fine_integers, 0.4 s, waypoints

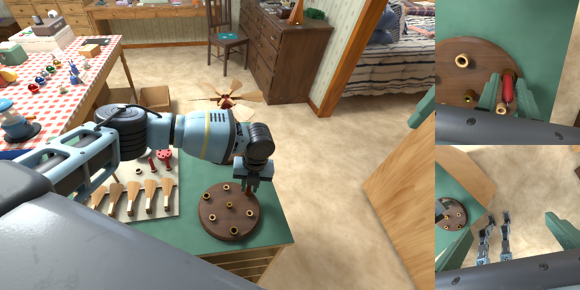R 490 -235 407, 0 0 -100, 0 -100 0, 110. L 491 70 57, -1 0 -100, 28 -96 0, 26. Base. Camera 124 30 616, 65 26 -71, 38 -93 0
49041,-23467,40723,31412,1,67,11000,49100,7040,5727,31086,4362,-143,2572,0,0,0

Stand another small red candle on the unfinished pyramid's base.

49017,-23483,40732,31412,2,70,11000,49032,8225,12569,31059,4437,-126,2572,-14,1,0
